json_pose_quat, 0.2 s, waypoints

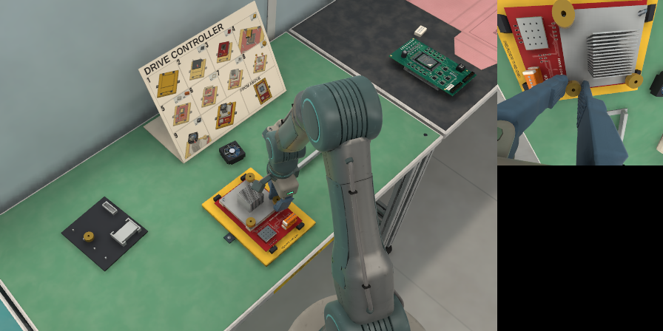R 465 -168 50, 10 -3 -99, 95 -30 11, 22. Base. Camera -120 407 1273, 46 -38 -80, -63 -78 1
{"arm": {"position": [0.465, -0.168, 0.050], "rotation": [0.044, 0.804, 0.592, 0.032], "gripper": 0.022}, "base": [0.000, 0.000, 0.000]}

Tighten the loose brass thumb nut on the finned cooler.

{"arm": {"position": [0.463, -0.172, 0.050], "rotation": [0.049, 0.916, 0.398, 0.022], "gripper": 0.000}}
